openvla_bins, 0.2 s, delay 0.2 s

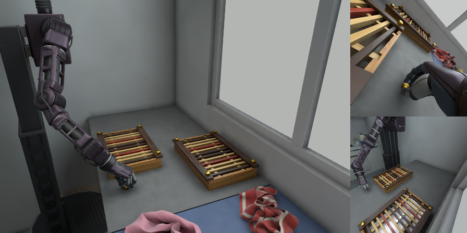R -191 266 929, 0 93 38, 99 -6 13, 11, tips 13 29 105, 19 53 105, 3 52 104, -8 34 55, -18 33 50. Base. Camera 614, -1 -92 -38

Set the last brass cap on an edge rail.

128 114 122 128 128 128 0 128 128 128 128 128 128 128 128 128 128 128 128 128 128 128 128 128 128
